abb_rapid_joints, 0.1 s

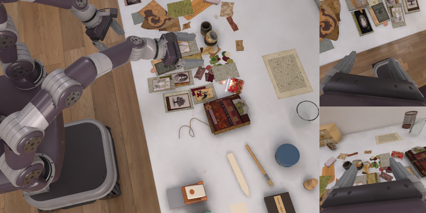R joints -34 30 38 51 91 -30 104, 673 87 101, 90 1 -43, 1 -100 1, 94. L joints 15 9 -9 136 38 32 106, 404 205 72, 36 -24 -90, -49 -87 4, 94. Torso joints 456. Camera 505 -533 1142, 1 39 -92, 98 -21 -8
T_ROB_R: MoveAbsJ [-33.7,29.7,37.5,51.4,91.1,-29.6,103.7], vmax, fine, tool0;
T_ROB_R: g_MoveTo 94.0;
T_ROB_L: MoveAbsJ [14.8,8.7,-8.5,135.9,37.9,32.1,106.1], vmax, fine, tool0;
T_ROB_L: g_MoveTo 94.0;
Set_torso [455.6];

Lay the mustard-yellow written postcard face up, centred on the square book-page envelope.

T_ROB_R: MoveAbsJ [-33.3,23.5,39.9,55.7,90.5,-29.4,104.3], vmax, fine, tool0;
T_ROB_R: g_MoveTo 93.5;
T_ROB_L: MoveAbsJ [14.8,8.7,-8.5,135.8,37.9,32.1,106.2], vmax, fine, tool0;
